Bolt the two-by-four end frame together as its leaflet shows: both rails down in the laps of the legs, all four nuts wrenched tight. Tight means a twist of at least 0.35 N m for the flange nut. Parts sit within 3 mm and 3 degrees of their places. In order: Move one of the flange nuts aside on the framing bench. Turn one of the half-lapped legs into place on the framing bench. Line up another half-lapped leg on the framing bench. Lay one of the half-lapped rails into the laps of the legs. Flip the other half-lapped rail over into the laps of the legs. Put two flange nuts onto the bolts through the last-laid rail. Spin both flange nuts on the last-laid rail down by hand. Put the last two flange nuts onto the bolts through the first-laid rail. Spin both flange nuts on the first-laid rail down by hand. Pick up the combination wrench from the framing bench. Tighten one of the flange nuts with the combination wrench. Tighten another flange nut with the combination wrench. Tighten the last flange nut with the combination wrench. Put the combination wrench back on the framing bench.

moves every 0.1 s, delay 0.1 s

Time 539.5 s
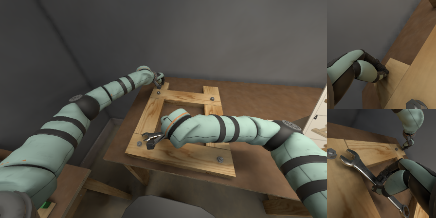C547 R500599305499600501479499598013t514526605i517552605m504552605e579572284 L495604398510595530450531419000t511459603i518457605m503457605e431566310

hold
hold
R500500504
R500501504t500514496i500490497
hold
hold
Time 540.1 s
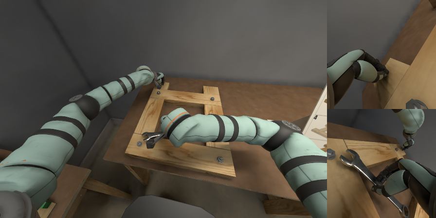C547 R500599305499600501479499598013t514526605i517552605m504552605e579573284 L495604398510595530450531419000t511459603i518457605m503457605e431566310

R501499502
hold
R501498501 L500511501
R501495501 L500507501
R500491501 L500498501
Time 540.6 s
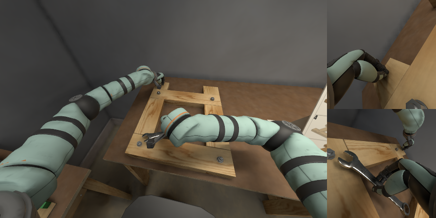C547 R500599305499600501479499598013t512526605i518551605m504552605e579572283 L494604398510595530450531419000t511459603i518457605m503457605e431566310

R500486500 L500486501501500500500
R500483499 L501475499503500499500
R500481497 L500468496503500499500
R500483496 L500472496503500499500
R500488498 L500482497503500499500
